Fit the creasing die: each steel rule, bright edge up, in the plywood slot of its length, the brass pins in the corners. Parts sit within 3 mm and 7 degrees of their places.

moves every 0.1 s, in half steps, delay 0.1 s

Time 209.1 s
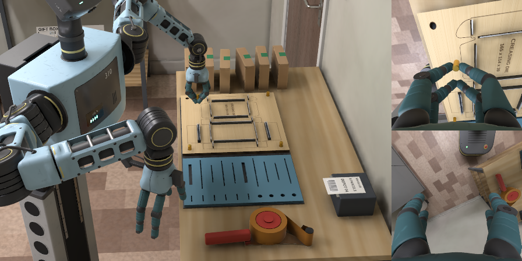C535 R477721491500600500544500590111t519434631i519566631m481566631r481434631e405677469 L497794726500600499600500490006t519510631i519487631m481495630r481506630e442688710

L449520580502484499500
L468526551503490501500
L483526524
L493522508
L496518502
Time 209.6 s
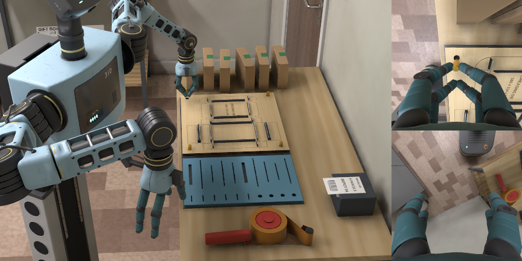C535 R477720491500600500544500590111t519434631i519566631m481566631r481434631e405677469 L487798744500600499600500503006t519510631i519487631m481495630r481506630e440693710

hold
hold
hold
hold
hold
L500502500
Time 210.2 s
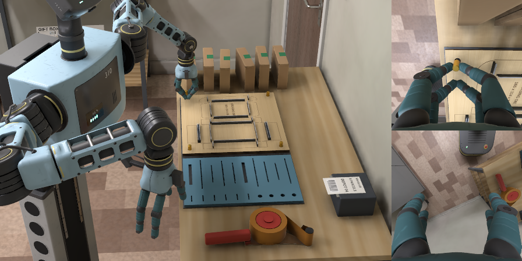C535 R477721491500600500544500590111t519434631i519566631m481566631r481434631e405677469 L487800744500600500600500504006t519510631i519487631m481495630r481506630e441694710

L502506499
L502510499
L500512500
L500512500
L497512499
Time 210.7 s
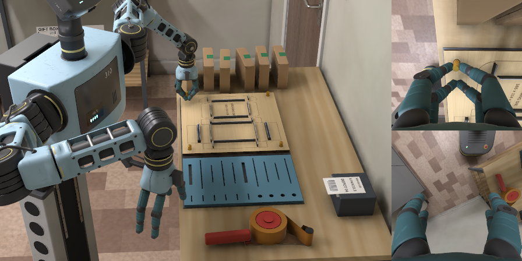C535 R477721491500600500544500590111t519434631i519566631m481566631r481434631e405677469 L487802744500600500600500504006t519510631i519487631m481495630r481506630e442695710

hold
Lt500491497i500517492
hold
hold
L497504499t500495498i500508497m500506497r500494497
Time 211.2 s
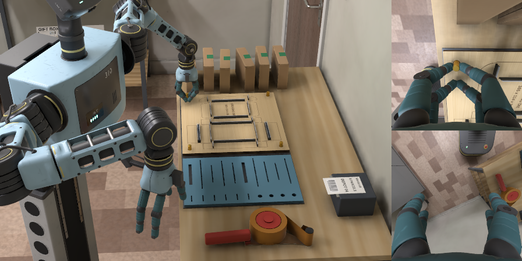C535 R477721491500600500544500590111t519434631i519566631m481566631r481434631e405677469 L487803744500600500600500504006t519510631i519488631m481495630r481506630e442696710

L497508499t500500499i500499500m500501500r500501500
L497508499t500502499i500497500m500498500r500502500
Lt500504500i500496500m500496500r500504500
L499490498t500508500i500492500m500488500r500509500
L499476498i500494500r500509500
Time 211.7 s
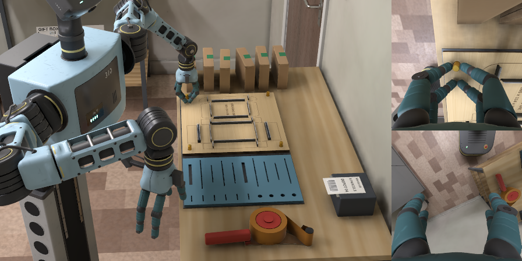C535 R477721491500600500544500590111t519434631i519566631m481566631r481434631e405677469 L487805744500600500600500504012t519513631i519485631m481493630r481509630e443697710

L499458498t500504500i500498500r500508501
L498446501m500495500e473474496
L498434501i500501500e468468494
L497424499
L497414499
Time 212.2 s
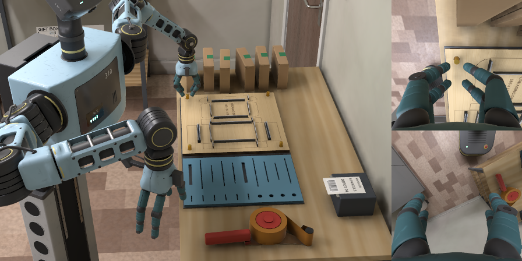C535 R477721491500600500544500590111t519434631i519566631m481566631r481434631e405677469 L487795744500600500600500504022t519519631i519481631m481481631r481518631e439693710

L497408499
L498406501
L498406501
L497414499
L499424498e476472488
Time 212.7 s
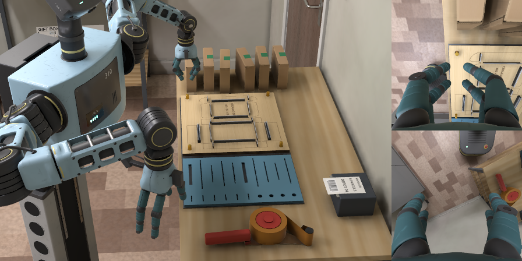C535 R477721491500600500544500590111t519434631i519566631m481566631r481434631e405677469 L487777744500600501600500504022t519519631i519481631m481481631r481518631e434683708

L497442499
L497458499
L497476499
hold
hold
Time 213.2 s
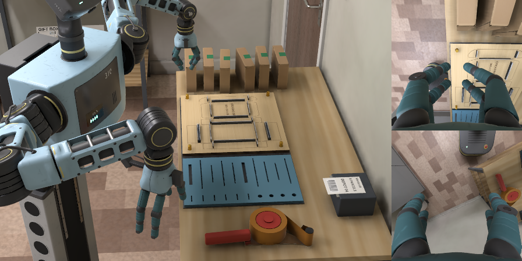C535 R477721491500600500544500590111t519434631i519566631m481566631r481434631e405677469 L487767744500600500600500504022t519519631i519481631m481481631r481518631e430678706

hold
hold
hold
hold
hold
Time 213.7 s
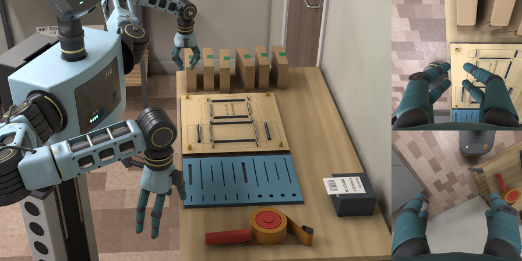C535 R477721491500600500544500590111t519434631i519566631m481566631r481434631e405677469 L487767744500600500600500504022t519519631i519481631m481481631r481518631e430678706

hold
hold
hold
hold
hold
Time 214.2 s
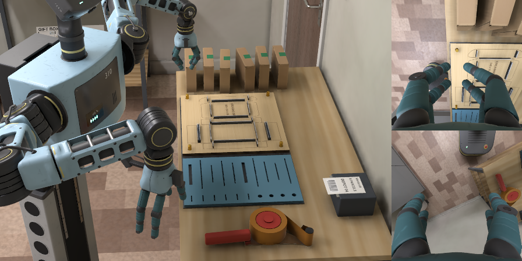C535 R477721491500600500544500590111t519434631i519566631m481566631r481434631e405677469 L487767744500600500600500504022t519519631i519481631m481481631r481518631e430678706

done
